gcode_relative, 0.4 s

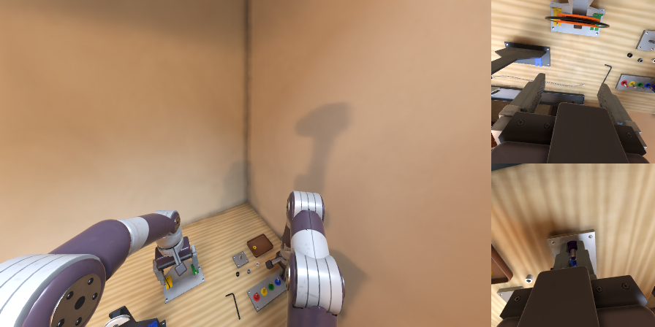R 336 -389 27, -1 0 -100, -100 -9 1, 15. L 414 15 249, 0 0 -100, 0 -100 0, 94. Base. Camera 25 -42 818, 80 -39 -45, -44 -90 0

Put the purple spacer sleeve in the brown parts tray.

T1 G91 G1 X1.4 Y-0.6 Z34.4 A0.0 B0.0 C0.0 S10.2
